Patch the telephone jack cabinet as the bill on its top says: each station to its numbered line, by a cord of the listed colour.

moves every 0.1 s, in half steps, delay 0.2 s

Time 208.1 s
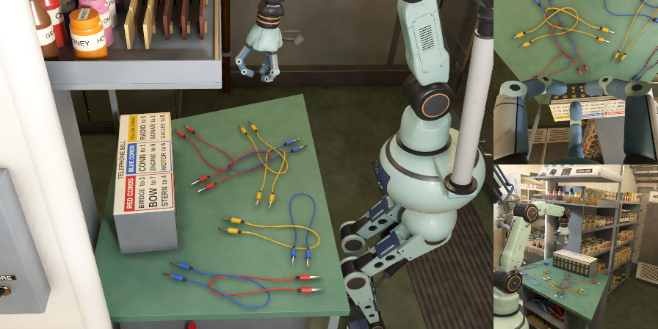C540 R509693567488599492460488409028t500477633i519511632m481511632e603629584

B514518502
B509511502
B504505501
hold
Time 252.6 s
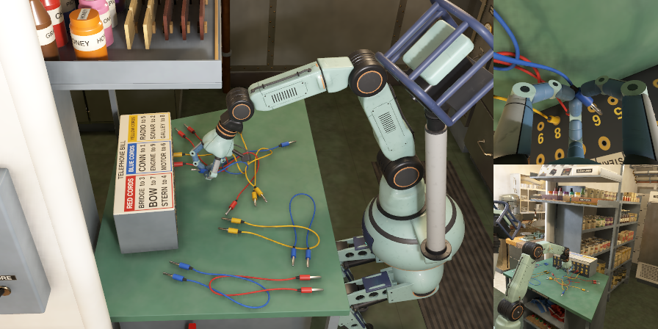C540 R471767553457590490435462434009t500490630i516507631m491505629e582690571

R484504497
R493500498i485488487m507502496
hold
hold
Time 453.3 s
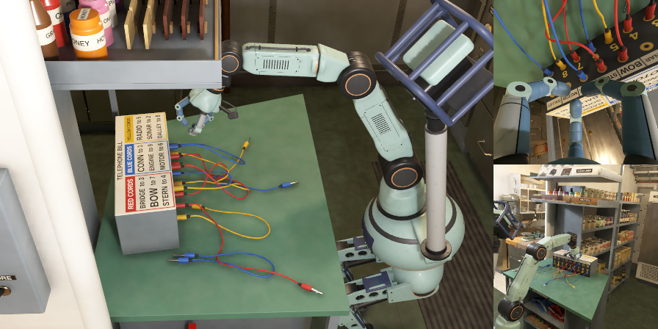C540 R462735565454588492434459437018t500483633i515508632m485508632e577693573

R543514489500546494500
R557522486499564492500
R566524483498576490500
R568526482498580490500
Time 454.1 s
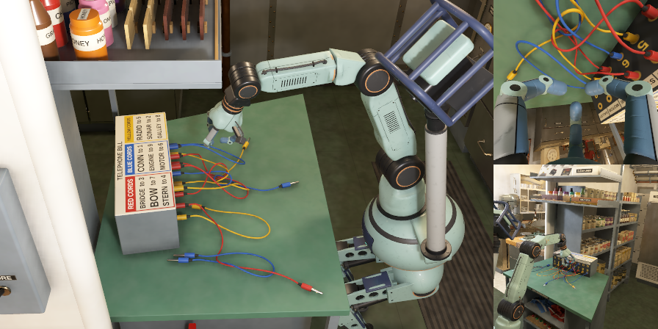C540 R482742561468592522406466504028t500478633i519511632m481511632e586688570

R565526481492582495500
R565526481492582495500
R567526480490582497500
R565526481489582500500
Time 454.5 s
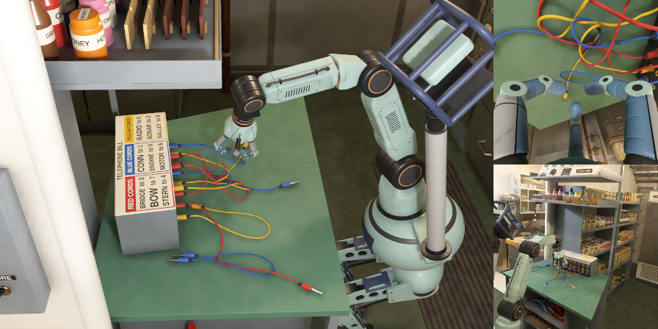C540 R497748557489595530425472560028t500478633i519511632m480511632e586688568

R565526481490582502500
R565526481490582502500
R565524481491580503500
R564524483491582505500
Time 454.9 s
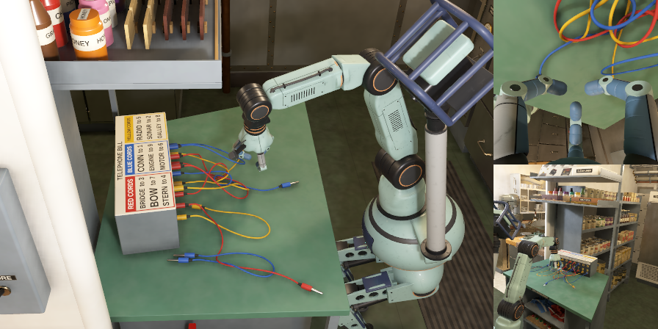C540 R512754553506597524475478594028t500478633i519511632m480511632e590687569

R560524485494578506500
R556522484494572506500
R542516487495554504500
R527510492499534503500
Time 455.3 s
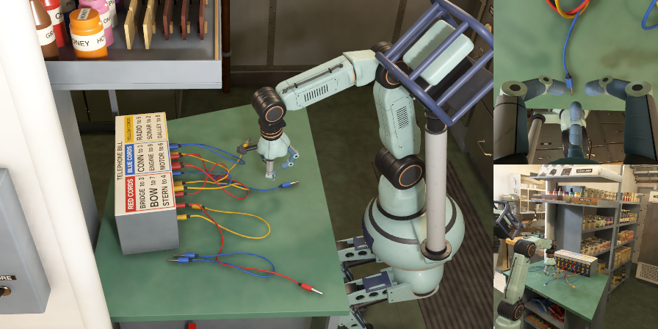C540 R527759549513598511534485593028t500478633i519511632m480511632e599684573

R511506496500518500500
R504502499
hold
hold
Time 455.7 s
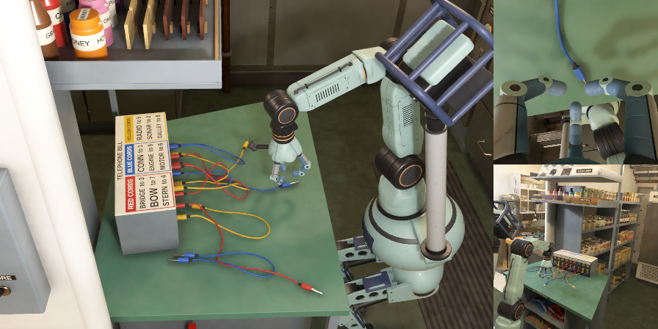C540 R533762546513599506560488579028t500478633i519511632m480511632e604682575

R489488498500488500500
R476478494501476502500
R461470486501458502500
R448466480501440502500
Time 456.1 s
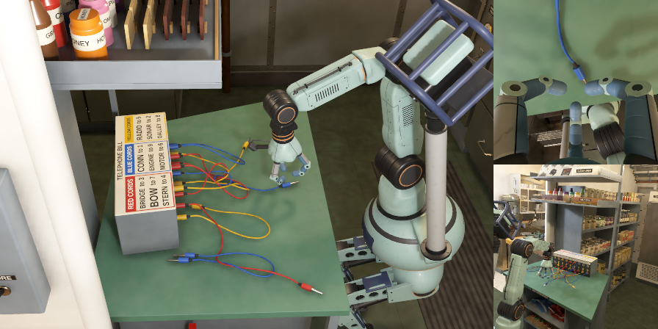C540 R533761546513599506558488581028t500478633i519511632m480511632e604682575

R439470479503428501500
R437480478503422503500
R435486479501420504500
R438486480501420504500
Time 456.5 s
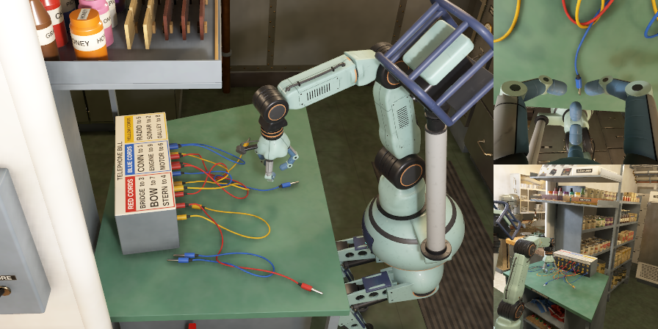C540 R522754543508599512519487597028t500478633i519511632m480511632e596684572

R436484481499418504500
R436484481499418504500
R436486481499420504500
R436486481499420504500
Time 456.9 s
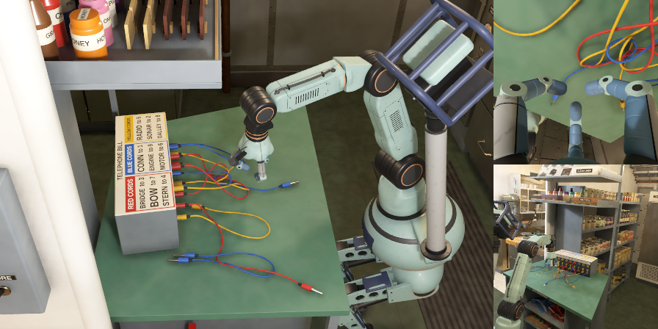C540 R508751538497599514460486591028t500478633i519511632m480511632e588688567

R434486481499420504500
R433486480497418503500
R433486480497420503500
R431486480497420503500
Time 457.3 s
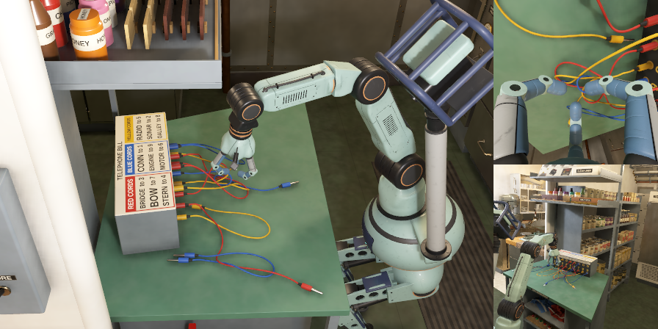C540 R493748533487599509416484551028t500478633i519511632m480511632e580692564

R433496480497422503500
R436506481497428503500
R450512484499446503500
R466514489498466501500
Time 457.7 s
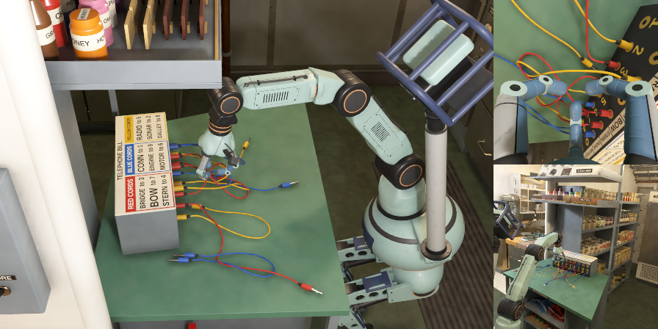C540 R478745528484599498402484494028t500478633i519511632m480511632e568700560

R483508493498484501500
hold
hold
hold
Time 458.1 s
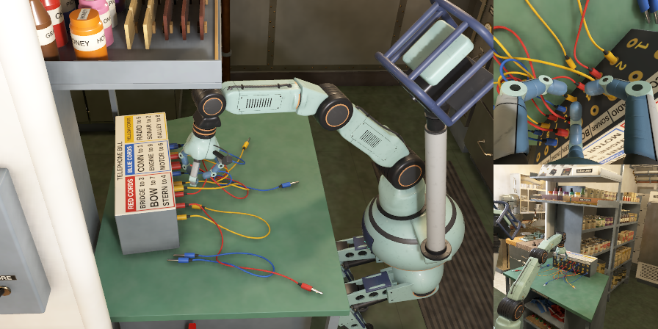C540 R470748525485598492407483467028t500478633i519511632m480511632e559708557

R504492501503488501500
R510486503508476504500
R517484505513458506500
R521486505516442509500
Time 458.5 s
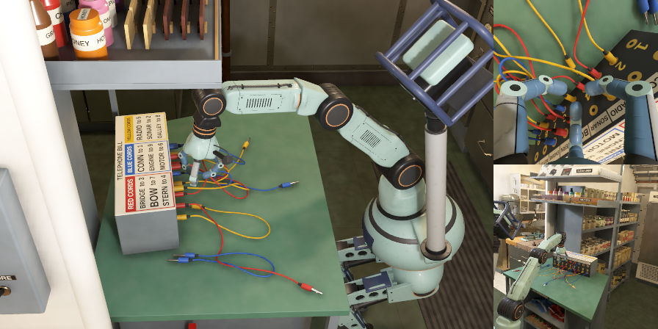C540 R470747525484598492409482463028t500478633i519511632m480511632e560708557

R524500506517436513500
R524518506516436514500
R519524506510450511500
R514522503505470507500
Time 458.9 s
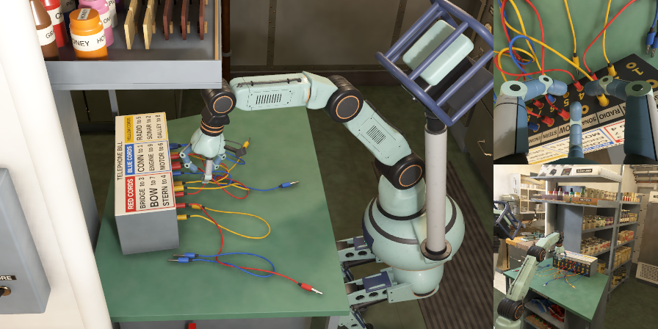C540 R474745527479598496432482429028t500478633i519511632m480511632e567701559

R507514502503486503500
hold
hold
R500498500500500500500
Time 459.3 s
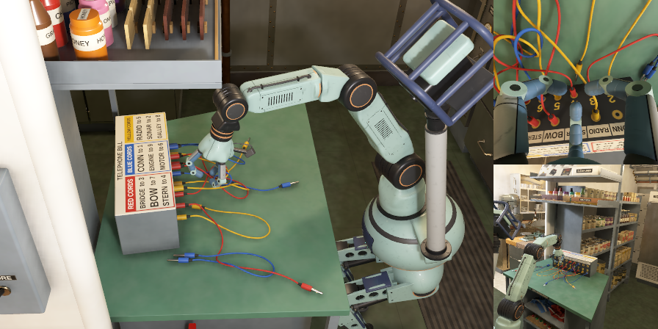C540 R477749528475597495454483413028t500478633i519511632m480511632e574696562

R502500499
R508500499500510500500
R517500500499524498500
R532500501499542498500
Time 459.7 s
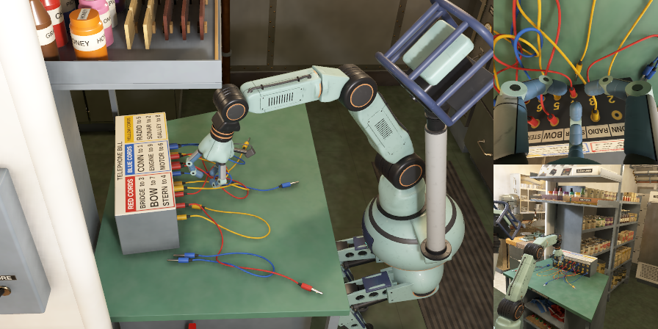C540 R477749527475597495453484413028t500478633i519511632m480511632e574696562

R544500499499558496500
R554500497499570496500
R557502499499576496500
R559500500499576496500
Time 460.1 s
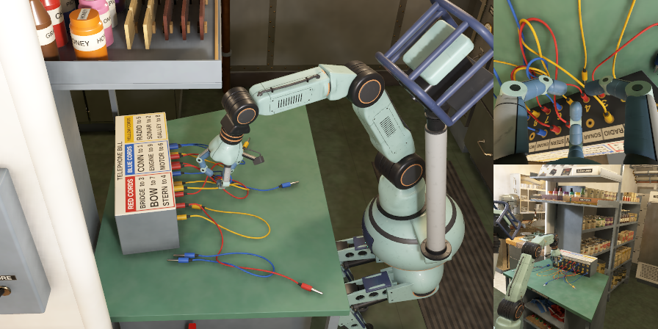C540 R485749528476597503425484435028t500478633i519511632m480511632e578693563

R559500498497578497500
R558500496497578499500
R556502497497576499500
R556500497497576499500
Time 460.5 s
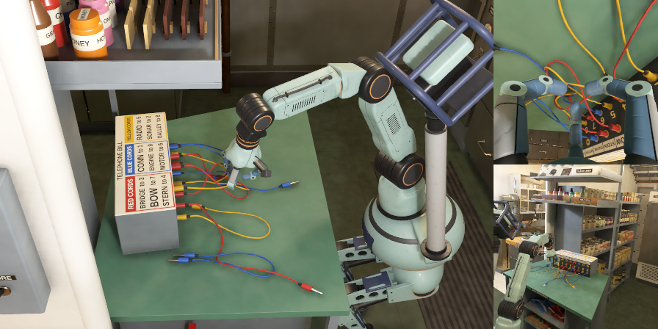C540 R498749528483598514402485488028t500478633i519511632m480511632e584690563

R556500497496578499500
R556502497496578499500
R558500496496578499500
R556500495496576499500
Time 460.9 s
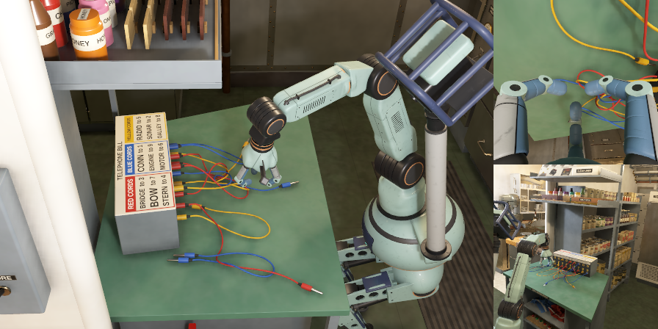C540 R511750527493598518412485544028t500478633i519511632m480511632e588688564

R554500497498576501500
R556500497498576501500
R556500495496576501500
R554502496496576501500
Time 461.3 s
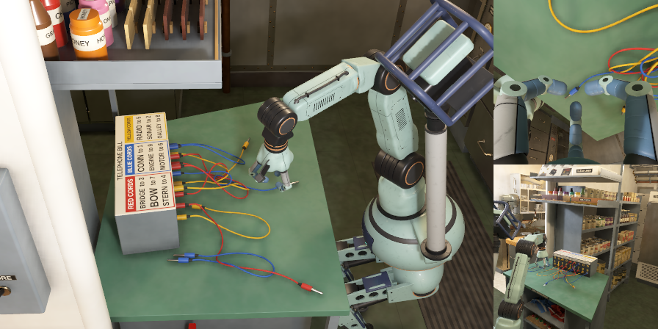C540 R524750527502598517451486586028t500478633i519511632m480511632e592686567

R552500498499578503500
R550500497501574502500
R545500496501566502500
R535500498501550502500
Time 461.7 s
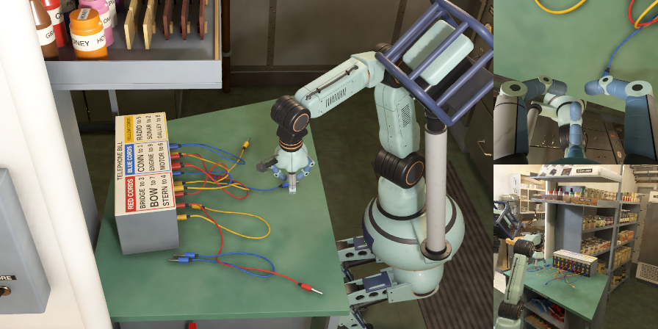C540 R536750526509599512506488599028t500478633i519511632m480511632e598684572

R521500499498532501500
R510500498
R502502499500504500500
R500500500
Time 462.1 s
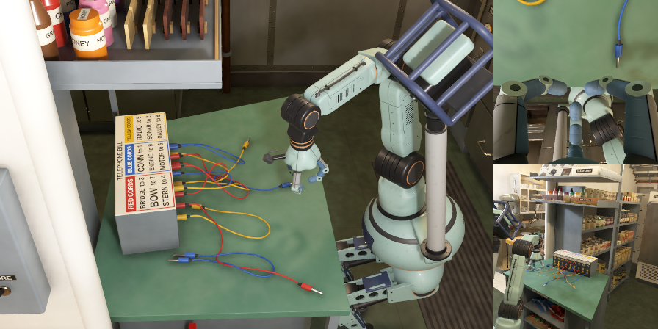C540 R543750525511599508538489592028t500478633i519511632m480511632e603682576

hold
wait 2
R500498500
R500490500e501490497
R502480499e503478497
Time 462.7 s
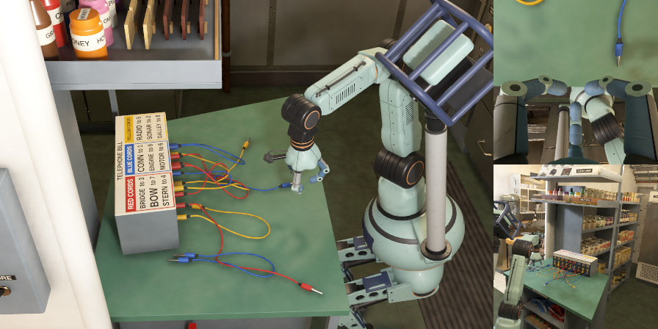C540 R543750525511599508539488591028t500478633i519511632m480511632e603682576

R502470499e504468494
R501462502e506460494
R500452500e506454494
R500446500e506454494
